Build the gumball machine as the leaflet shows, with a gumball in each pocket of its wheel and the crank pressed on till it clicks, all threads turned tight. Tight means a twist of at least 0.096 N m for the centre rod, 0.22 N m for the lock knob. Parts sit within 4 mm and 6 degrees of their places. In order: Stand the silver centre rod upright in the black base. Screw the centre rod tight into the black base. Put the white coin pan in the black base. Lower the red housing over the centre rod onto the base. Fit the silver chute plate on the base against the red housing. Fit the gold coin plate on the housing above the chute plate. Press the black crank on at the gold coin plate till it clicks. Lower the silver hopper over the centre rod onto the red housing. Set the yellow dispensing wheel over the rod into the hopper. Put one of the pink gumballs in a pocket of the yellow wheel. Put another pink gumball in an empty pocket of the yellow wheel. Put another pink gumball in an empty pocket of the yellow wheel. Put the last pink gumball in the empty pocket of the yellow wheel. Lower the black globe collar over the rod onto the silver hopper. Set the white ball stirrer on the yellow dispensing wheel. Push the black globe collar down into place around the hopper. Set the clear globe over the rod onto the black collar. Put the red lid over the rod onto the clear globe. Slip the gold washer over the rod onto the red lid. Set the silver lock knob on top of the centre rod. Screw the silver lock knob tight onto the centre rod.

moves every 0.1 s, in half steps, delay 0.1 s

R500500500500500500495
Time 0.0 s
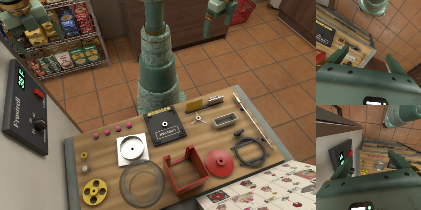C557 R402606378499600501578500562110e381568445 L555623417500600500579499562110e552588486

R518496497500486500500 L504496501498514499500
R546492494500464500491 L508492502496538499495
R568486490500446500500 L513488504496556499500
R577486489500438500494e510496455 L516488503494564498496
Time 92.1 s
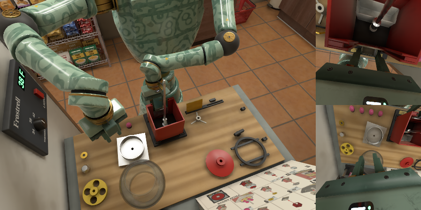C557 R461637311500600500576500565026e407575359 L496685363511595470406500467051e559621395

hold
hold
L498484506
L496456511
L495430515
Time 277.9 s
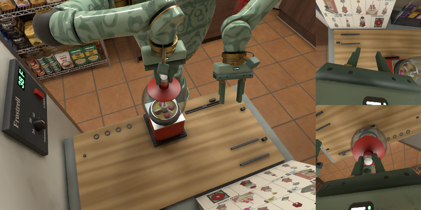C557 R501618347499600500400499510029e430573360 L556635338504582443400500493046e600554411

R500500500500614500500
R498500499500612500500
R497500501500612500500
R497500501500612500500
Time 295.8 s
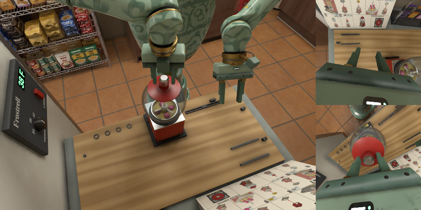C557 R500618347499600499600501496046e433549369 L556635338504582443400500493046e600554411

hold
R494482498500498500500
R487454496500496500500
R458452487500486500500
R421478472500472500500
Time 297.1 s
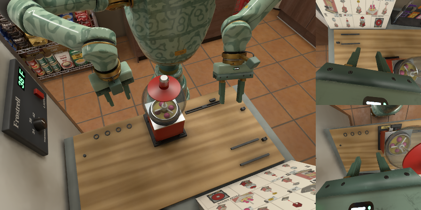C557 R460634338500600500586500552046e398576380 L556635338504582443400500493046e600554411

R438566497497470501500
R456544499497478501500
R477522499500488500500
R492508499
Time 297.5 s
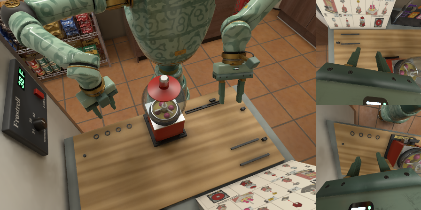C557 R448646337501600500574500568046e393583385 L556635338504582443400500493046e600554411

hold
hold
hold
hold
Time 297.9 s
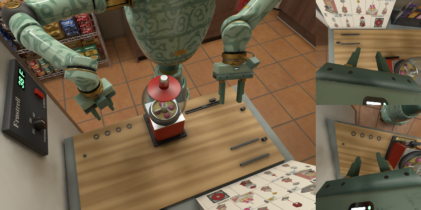C557 R448647337501600500574499568046e393583385 L556635338504582443400500493046e600554411

hold
hold
hold
hold
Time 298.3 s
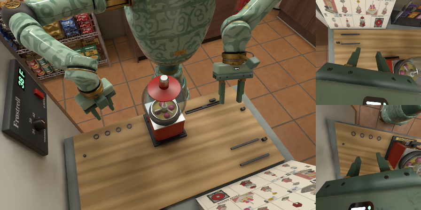C557 R448647337501600500574500568046e393583385 L556635338504582443400500493046e600554411

hold
hold
hold
hold
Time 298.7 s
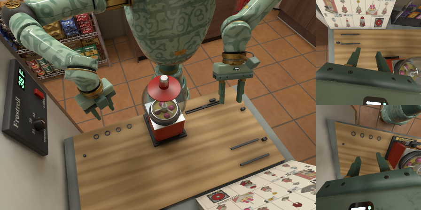C557 R448647337501600500574500568046e393583385 L556635338504582443400500493046e600554411

done
